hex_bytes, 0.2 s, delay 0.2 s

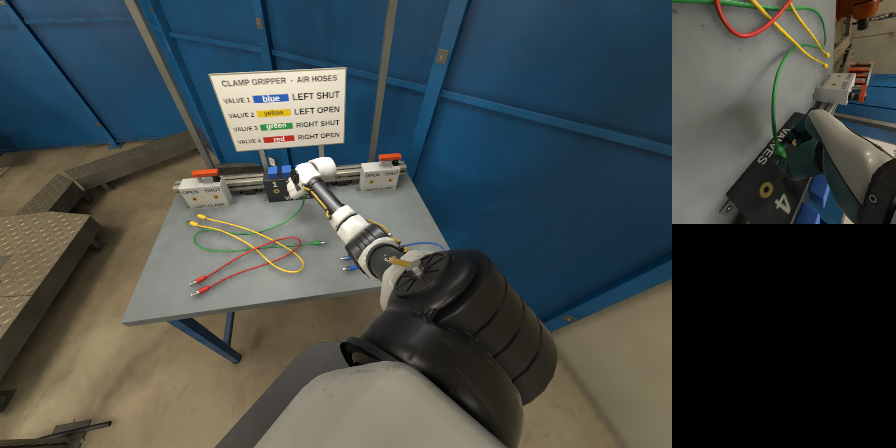R -125 619 687, 5 75 66, -94 26 -22, 3, tips 15 35 124, 16 60 125, 6 45 63, -10 43 56, -22 42 51. Base. Head -48 49. Camera 688, 0 76 65, 100 0 0

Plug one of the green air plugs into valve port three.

7FB7FF80D800800800FFF800800800800800800800800800800800800800800800800800800800800
